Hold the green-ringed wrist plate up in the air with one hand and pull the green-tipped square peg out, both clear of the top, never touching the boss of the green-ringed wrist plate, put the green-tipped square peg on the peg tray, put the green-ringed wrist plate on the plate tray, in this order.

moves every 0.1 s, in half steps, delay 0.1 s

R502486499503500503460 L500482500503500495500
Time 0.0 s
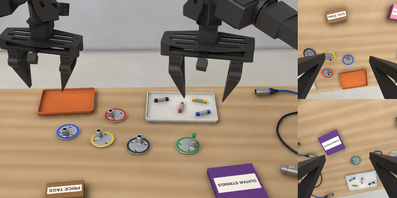C536 R525608395501600499401501517066 L450617415499600500402499517066

R504496505502506506460 L511484501505506494500
R509512516498512509460 L530488502508514491500
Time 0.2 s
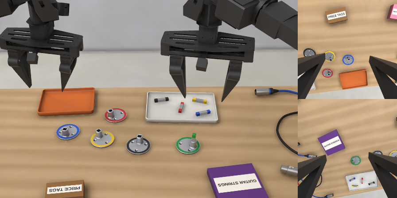C536 R525608395501600499401501517059 L450617415499600500402499517066

R518538534494528514466 L564492504516530485500
R532562551488546522500 L600500506522546477500
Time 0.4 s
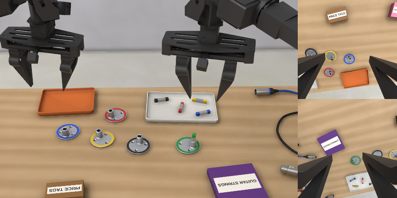C536 R525609396498600498402499520041 L452616415500600501402500521066

R540582565481560528500 L625504507529560471500
R542594573479568533500 L636510508532570468500
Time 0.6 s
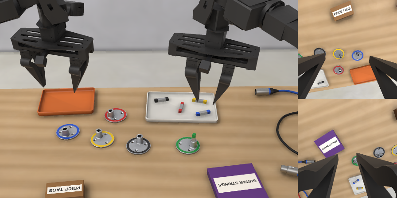C536 R527614400492600495405494532023 L459617415506600506406504533066

R539596576479572535500 L631510507533574465500
R537594575477576536500 L623506507535576463500
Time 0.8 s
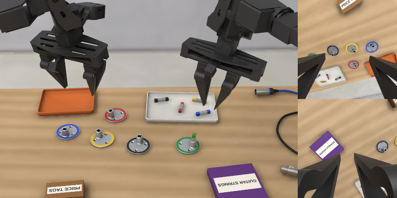C536 R531621405483598492413489549020 L469619416515598512414507551066

R532590572478578538500 L611500507536578460500
R528586567476582540500 L597494505538580458500
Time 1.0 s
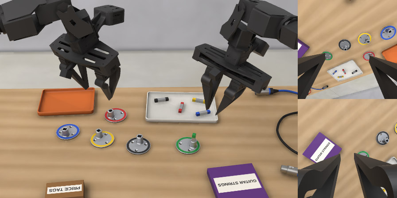C536 R533629411472595490426485566020 L478620417527595516428509569066

R523580562476584540500 L578494502538578458500
R517576558476586540500 L559482501536572458500
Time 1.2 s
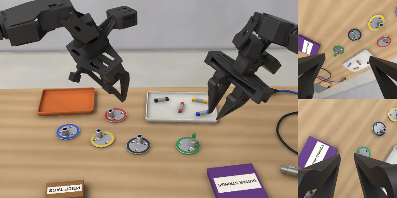C536 R535636416460591492444483581020 L486622417540590517447508584066

R510570555477586542500 L539468505530560462500
R503566551477588542500 L523452506525544465500
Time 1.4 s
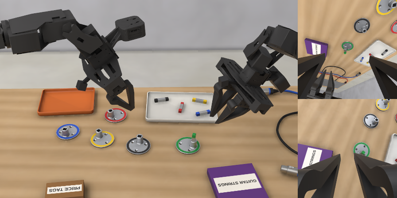C536 R537642420449586496465484592020 L491626417551585515466504594066

R497558547477586542500 L510444505517526472500
R491548540478582540500 L502442501511512480500
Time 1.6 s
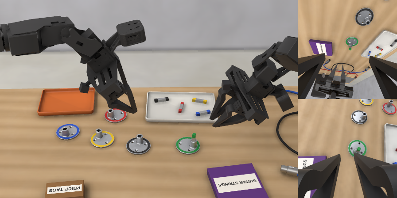C536 R537647424440580504489487599020 L493626417557581512478501598066

R485538534484564532500
R477528530
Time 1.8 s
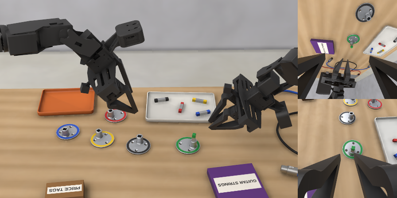C536 R536651427434574513511493599020 L494626418560579512481500598066

R477518521
hold
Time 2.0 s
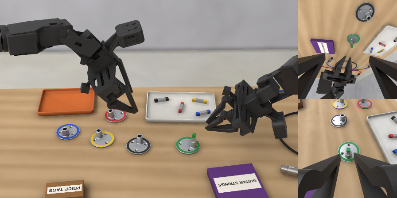C536 R535654429432571518522496598020 L494626418560579512481500598066

R488500508
R494494508503502503500
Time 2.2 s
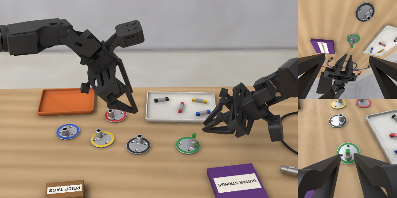C536 R533655429432571518523497597020 L494626418560579512481500598066

hold
hold
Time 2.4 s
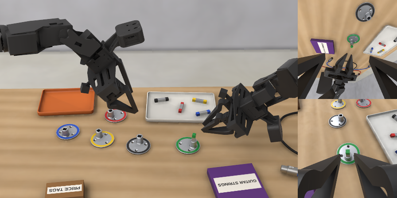C536 R533655430431570518523497597020 L494626418560579512481500598066

hold
R493496506
R488502508
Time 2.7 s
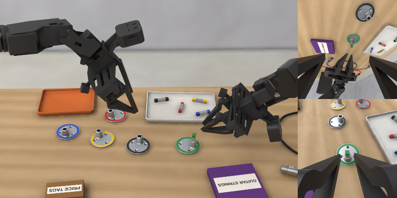C536 R533655430431570519523497597020 L494626418560579512481500598066

R478514511502500501500
R473522514
